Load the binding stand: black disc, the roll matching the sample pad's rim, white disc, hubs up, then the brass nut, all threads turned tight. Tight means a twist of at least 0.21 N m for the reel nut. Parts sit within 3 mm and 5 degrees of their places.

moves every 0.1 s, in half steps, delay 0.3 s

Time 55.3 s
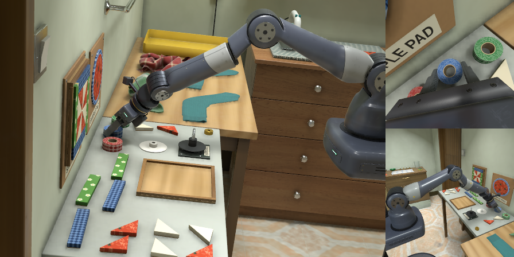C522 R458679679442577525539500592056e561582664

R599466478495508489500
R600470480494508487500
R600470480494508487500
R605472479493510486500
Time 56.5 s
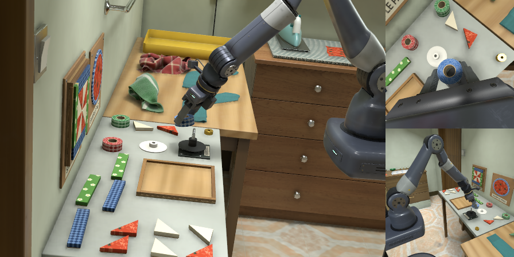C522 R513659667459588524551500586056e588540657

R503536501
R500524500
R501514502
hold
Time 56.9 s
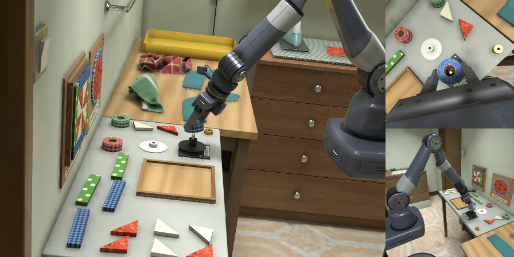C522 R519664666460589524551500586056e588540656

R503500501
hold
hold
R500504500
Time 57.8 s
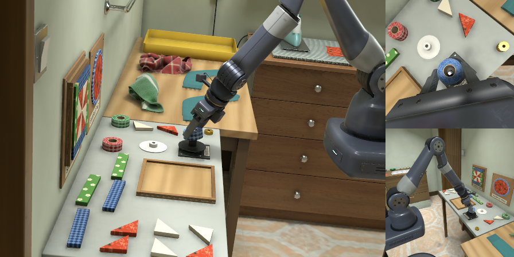C522 R519669665460589524551500586056e585543656

R503510501512500521500
R503514501513498523500
R502514499509500516500
R499514498
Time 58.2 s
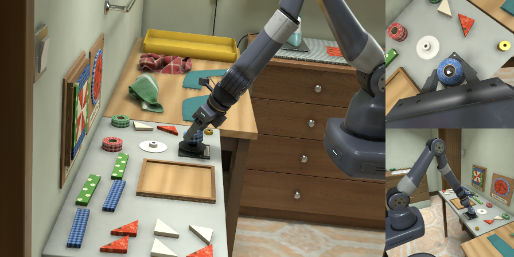C522 R520671665455585528552499586056e583545654

R500508500
R501502502
hold
hold
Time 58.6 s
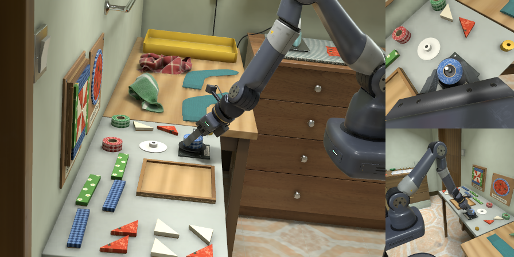C522 R520674665446577533551500586056e580549651

R501500502500500500514
hold
hold
hold
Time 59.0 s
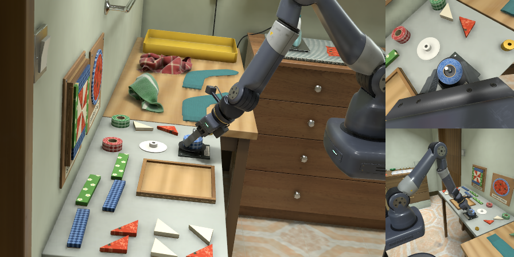C522 R520675665446577533551500586056e580549651

hold
hold
R503482501
R500464500
R496442501500498500500
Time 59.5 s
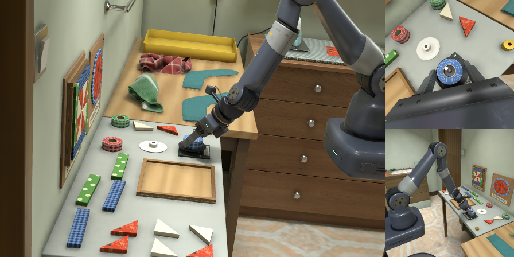C522 R520675665446577533551500586070e580550651

R484432501499498498500
R454462500497496495500
R423506497494492492500
R416528497496490491500
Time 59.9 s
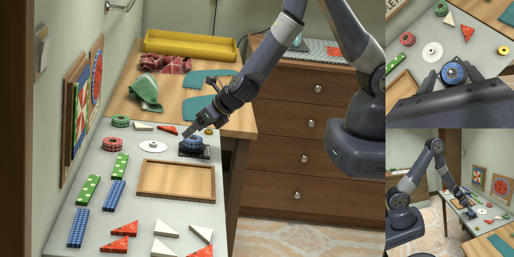C522 R518666665446577532551500586070e584544652

R426528498496490491500
R440524497497494495500
R453518498497496499500
R470512499
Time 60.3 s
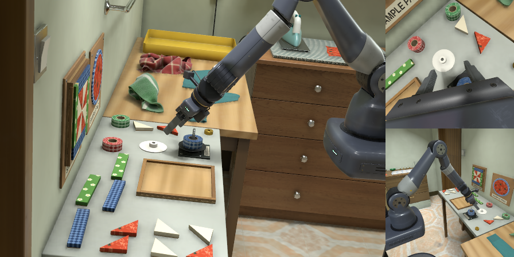C522 R503667664449582527546500589070e581547654

R484504501500500500500
R494500502
hold
hold
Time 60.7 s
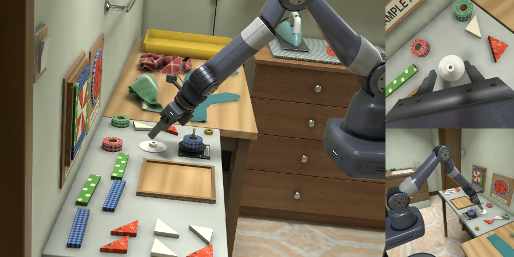C522 R493671664450583524544500590070e575554655

R497514502500498500480
R492528506
R490534507500500500500
R492534506
R495526503
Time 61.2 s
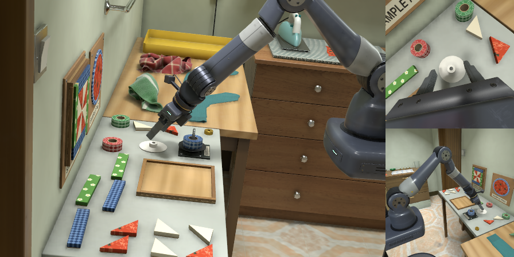C522 R492672664450583524543500590064e574556655

R499516503
hold
hold
hold
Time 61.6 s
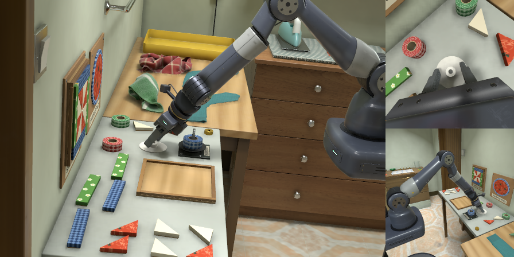C522 R490680665450583524543500590050e570562655

R502498499500500500460
R502498499500500500460
R503498501500500500460
R501498502500500500460
R501498502
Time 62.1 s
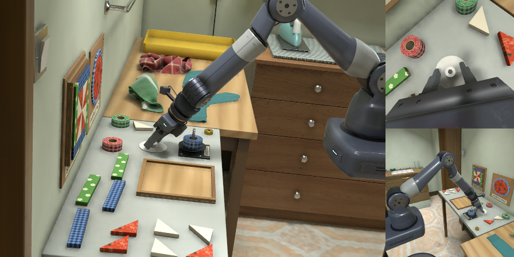C522 R490680665450583524543500590045e570563655

hold
hold
hold
hold
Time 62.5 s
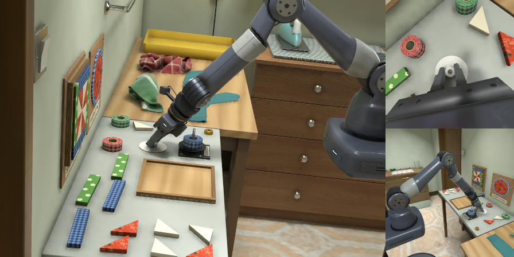C522 R490680665450583524543500590023e570563655

hold
R503484501
R506466501
R520444501
R540430502
R559428501
R572438502500502500500
R576452501
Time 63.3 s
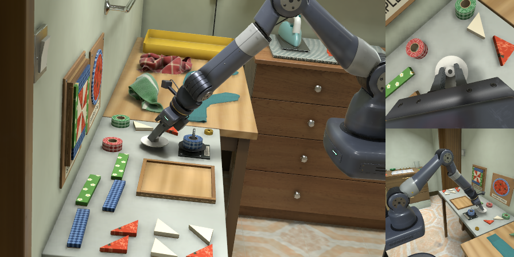C522 R492674665450583524543500590023e573557656

R573464501
R566476501
R556490500
R542504501
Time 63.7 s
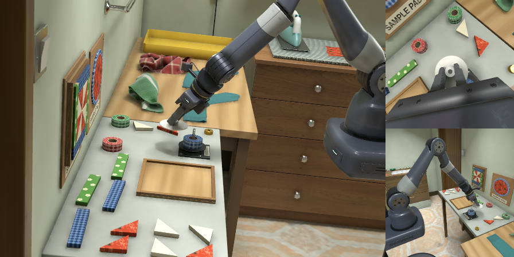C522 R506660665450583525544500590023e585543656

R527516501
R513516501
R504512499
hold
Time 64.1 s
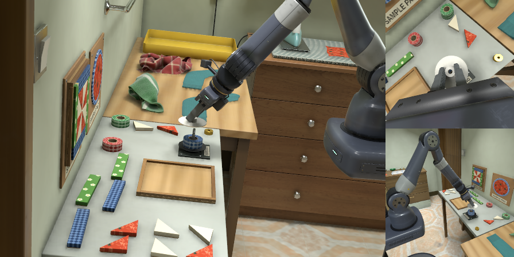C522 R518657665450583525544500590023e592537656

R501502502
hold
hold
R501500502
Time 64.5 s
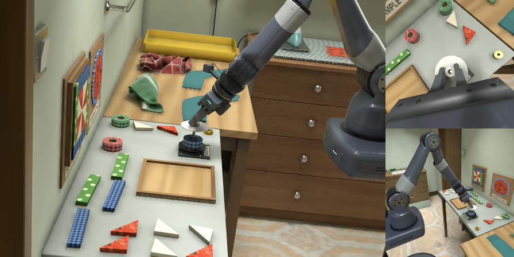C522 R520660665450583525544500590023e591538656

R500504500
R500508500
R500510500
R501518502
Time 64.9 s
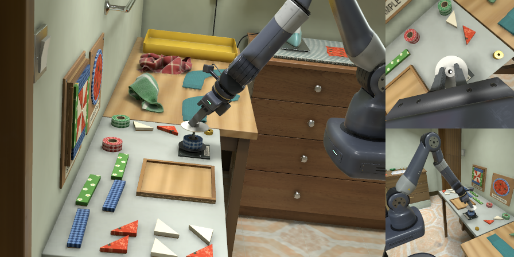C522 R520661665450583525544500590023e591538656

R501526502
R501526502
R503524501
R503518501
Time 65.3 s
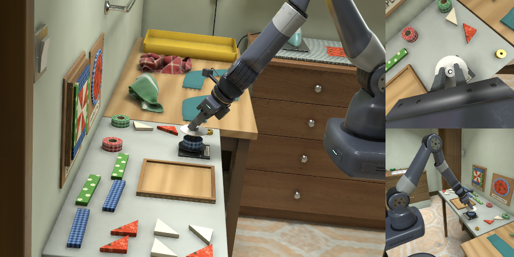C522 R519664665450583525544500590023e589540655

R501510502
R501504502
hold
hold
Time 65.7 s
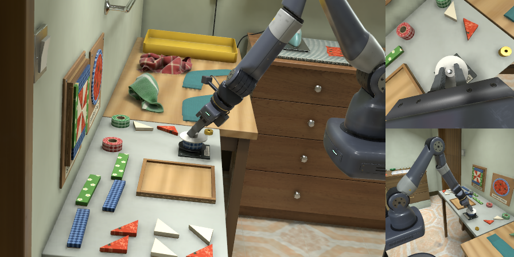C522 R519669665450583525544500590023e585543655

R503500501500500500513
hold
hold
hold
hold
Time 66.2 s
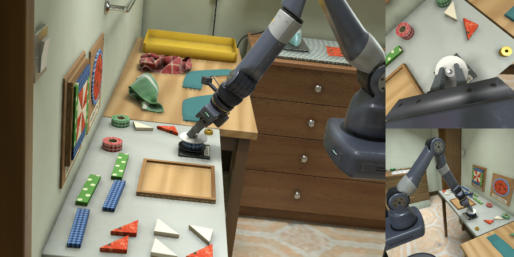C522 R520670665450583525544500590028e584544655

hold
R500486500500500500514
R502470506
R512456525499506503500
R523454547499512503500
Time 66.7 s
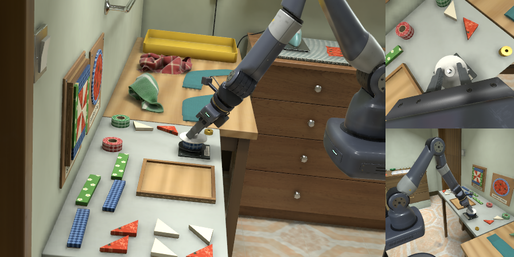C522 R520669665450583525544500590036e584544655

R530476569501518502500
R536502584504524502500
R538522588505528504500
R538530583503528505500
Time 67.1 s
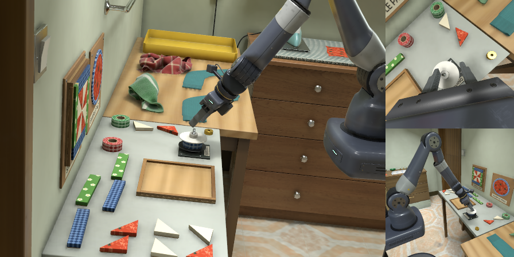C522 R522661672450582528549500587050e590538658

R534532574502522503500
R528530563501516502500
R523524547501510502500
R518520536
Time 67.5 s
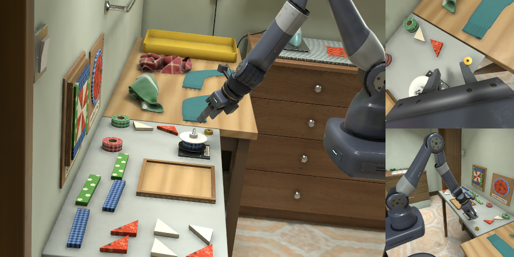C522 R530666691455580539566500575050e589539665

R512512525
R507508514
R505504507
hold
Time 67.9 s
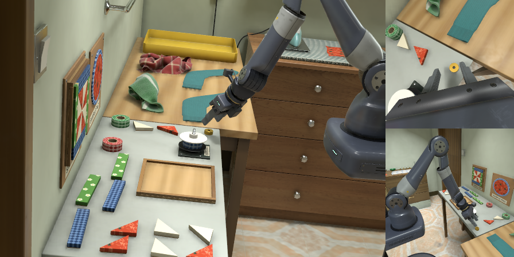C522 R535671701457580542570500571050e585543672

hold
hold
hold
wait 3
R497512502
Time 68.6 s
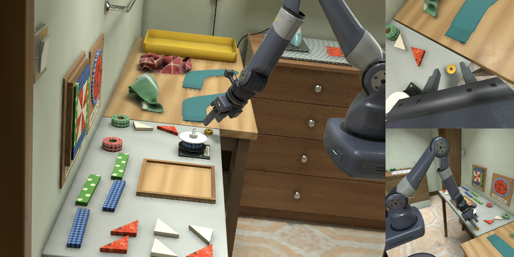C522 R535672702457580542570500571050e585544673

R493526507
R492532510
R494532509
R498524504
R498514501
R500506500
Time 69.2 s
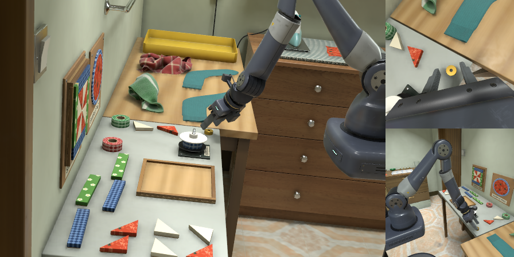C522 R534676703457580542570500571050e581548675

hold
hold
hold
R503498501500500500460
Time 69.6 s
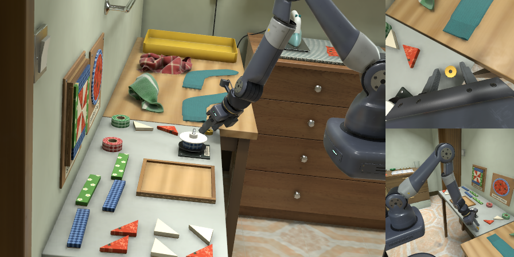C522 R533681704457580542570500571050e578551675

R503498501500500500460
R500498500500500500460
R500500500500500500461
hold
hold
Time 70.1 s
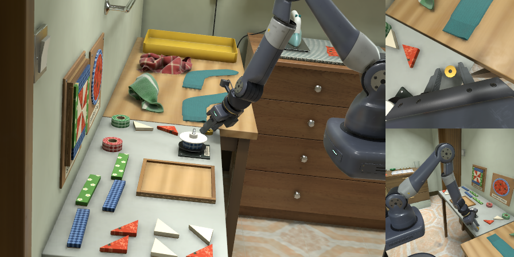C522 R533681704457580542570500571039e578551675

hold
hold
R502484499
R499466491
R489448466500492500500
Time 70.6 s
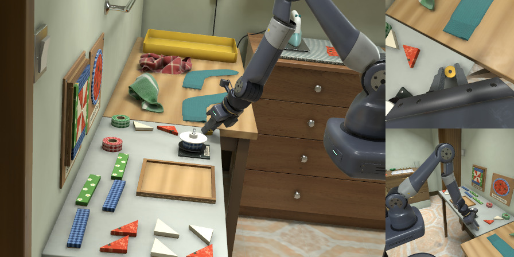C522 R533680704457580542570500571026e578551675

R479438437500484500500
R471440418500478500500
R468448410500472500500
R470460414500472500500
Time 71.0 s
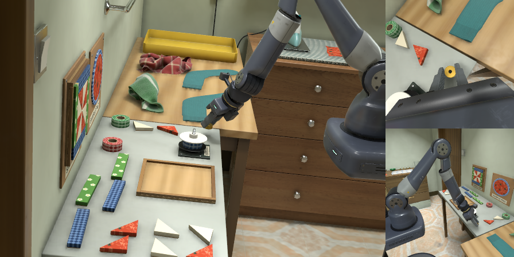C522 R531672698456580541567500574026e583546672

R471466415498474501500
R475474428498480501500
R478480440500488500500
R484492452500494500500
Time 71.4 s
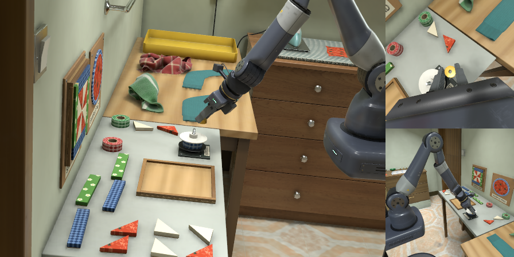C522 R525663681449580532553499585026e590538662

R488500465
R495506482
R501510497
R501506502
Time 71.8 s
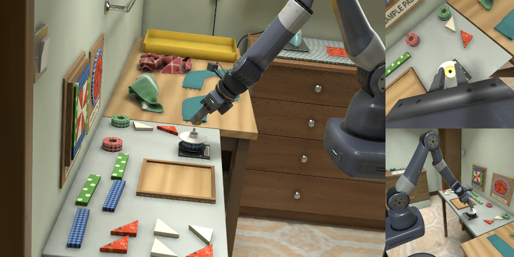C522 R520659666446580527544500590026e592537656

hold
hold
R501502502
R501506502
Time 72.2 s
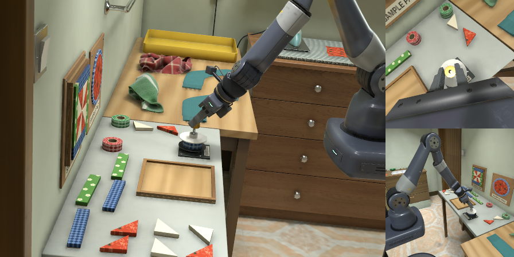C522 R520661665446580527544500590026e590538655

R501508502
R501508502
R500512500
R500516500
R501512502
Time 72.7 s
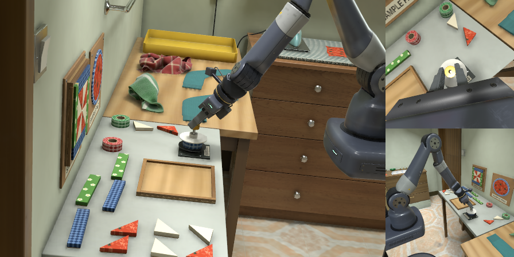C522 R520662665446580527544500590026e589539655

R501506502
hold
hold
R501504502500500500517
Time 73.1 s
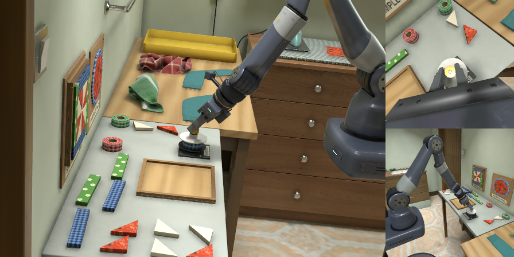C522 R519665665446580527544500590026e587541654

hold
hold
hold
hold
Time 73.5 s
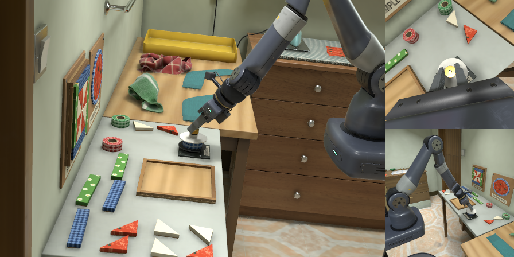C522 R519665665446580527544500590026e587541654

hold
hold
hold
hold
hold
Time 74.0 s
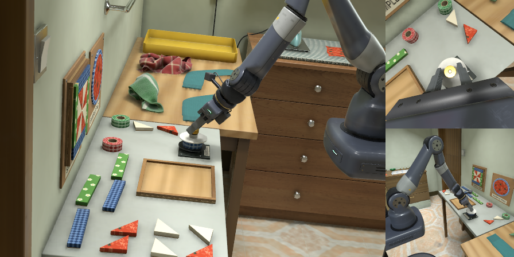C522 R519666665446580527544500590041e587542654

R502498499
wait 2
R501498502
hold
R502500503498500497500
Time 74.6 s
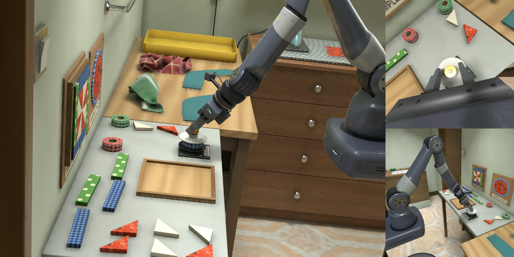C522 R519666665446580527544500590043e587542654

R504500502495500489500
R504500502491504484500
R503500501487508485500
R502500499484510484500
R504500499483512482500
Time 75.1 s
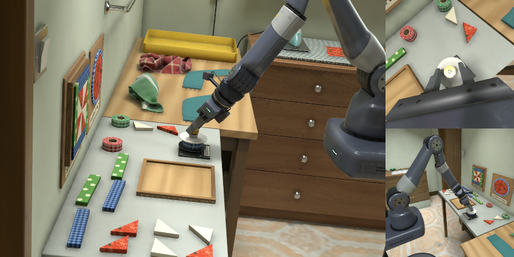C522 R520666665451583525544499590043e587541655

R507502500478522479500
R506502498474532472500
R505502497470540470500
R505500497470550470500
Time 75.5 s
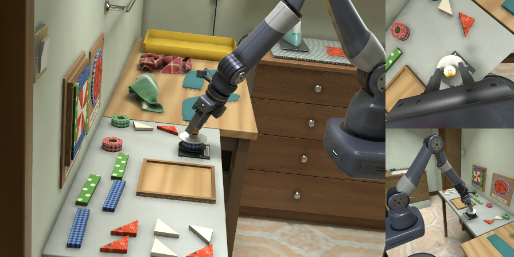C522 R520666665461590519551503586043e587541657

R505500497475558471500
R503500498481564476500
R503500501489558483500
R503500501494534492500
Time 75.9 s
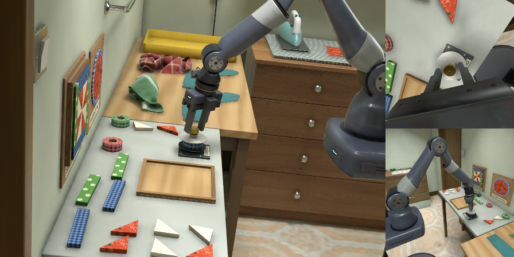C522 R520666665486599507575506566043e584544661

R503500501
hold
hold
R501498502501498502460
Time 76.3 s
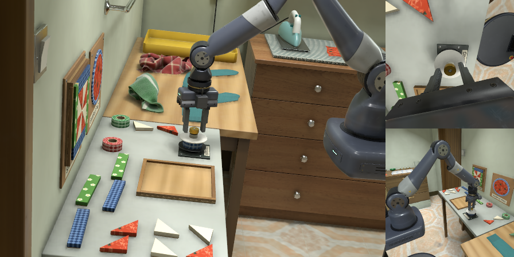C522 R521667664501600500595499531043e580548664

R503498501500500500460
R502498499500500500461
hold
hold
hold
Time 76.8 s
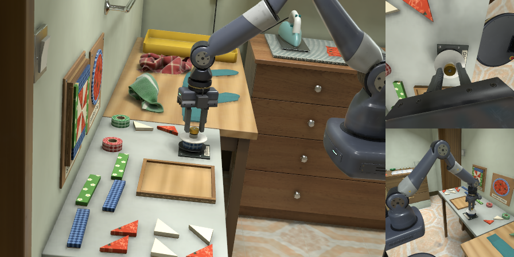C522 R521667664501600500595499531030e580547664

R503500501500514500500
R503500501500554500500
R503500501500590500500
R503500501500604500500
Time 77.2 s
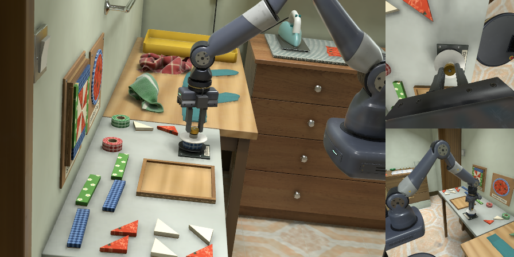C522 R521667664501600500595499530027e580547664

R503500501501608502500
R503500501503608501500
R503500501502608499500
R503500501500608500500
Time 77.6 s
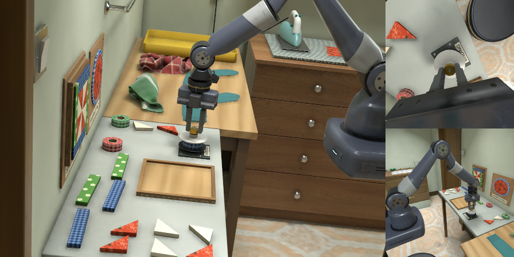C522 R521667664501600500594499465027e580547664

R503500501501606502500
R503500501500606500500
R503500501500608500500
R503500501502606499500
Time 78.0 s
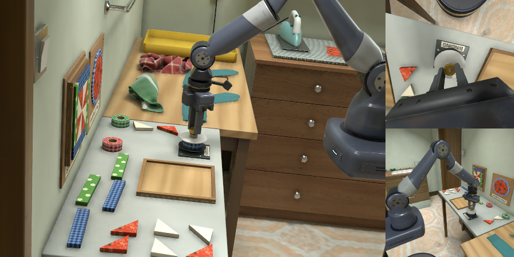C522 R521667664501600500538500408026e580547664

R503500501502606499500
R503500501502606499500
R503500501502606499500
R504500502502608499500
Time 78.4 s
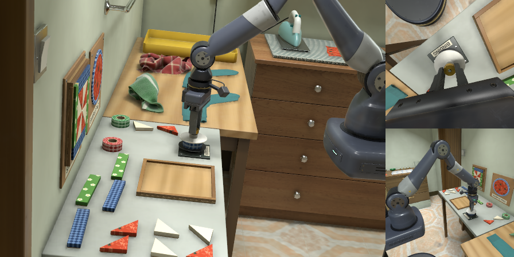C522 R521667664501600500459500409026e580547664

R504500502502604499500
R504500502502606499500
R504500502502608499500
R504500502502608499500
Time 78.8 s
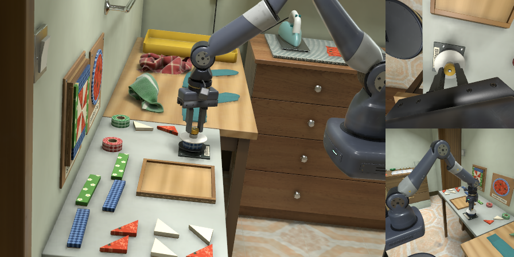C522 R521667664500600499406500467026e581547664

R504500502502606499500
R506500501502606499500
R506500501502606499500
R504500499499606498500
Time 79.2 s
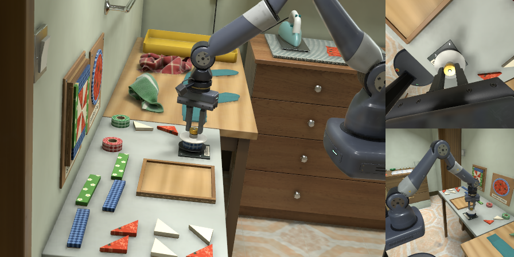C522 R521667664500600500407500536026e581547664

R504500499499594498500
R504500499500554500500
hold
hold
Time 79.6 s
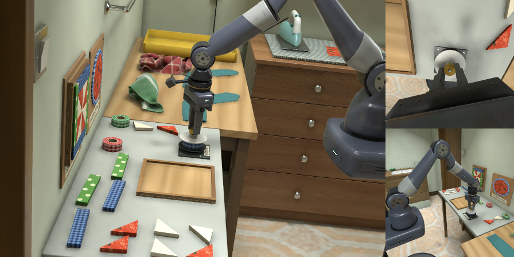C522 R521667664500600500470500595026e581547664

R504500499499500498511
hold
hold
R501498502
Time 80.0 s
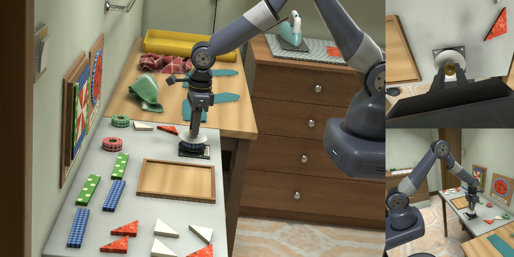C522 R521667664500600500485500599026e581547664

R501498502500498500500
R501498502500466500500
R501498502500424500500
R501500502500400500500
R503500501500394500500
